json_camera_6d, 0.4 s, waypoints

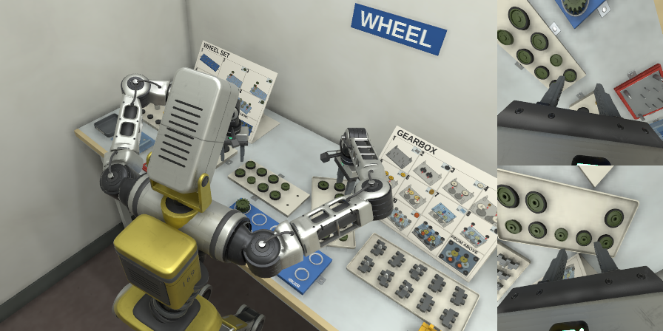R 323 69 1340, -1 73 68, -28 -65 70, 52. L -57 -29 1385, 0 73 68, -100 -3 4, 56. Base. Camera 1045, 0 -73 -68
{"right": {"position": [0.323, 0.069, 1.340], "rotation": [-0.961, 0.185, -0.207, -0.277, -0.654, 0.704], "gripper": 0.052}, "left": {"position": [-0.057, -0.029, 1.385], "rotation": [-0.050, 0.683, -0.729, -0.999, -0.032, 0.039], "gripper": 0.056}, "base": [0.000, 0.000, 0.000]}

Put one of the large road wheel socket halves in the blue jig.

{"right": {"position": [0.323, 0.074, 1.357], "rotation": [-0.903, 0.292, -0.317, -0.431, -0.619, 0.657], "gripper": 0.052}, "left": {"position": [-0.057, -0.028, 1.385], "rotation": [-0.049, 0.682, -0.730, -0.999, -0.031, 0.038], "gripper": 0.056}, "base": [0.000, 0.000, 0.000]}
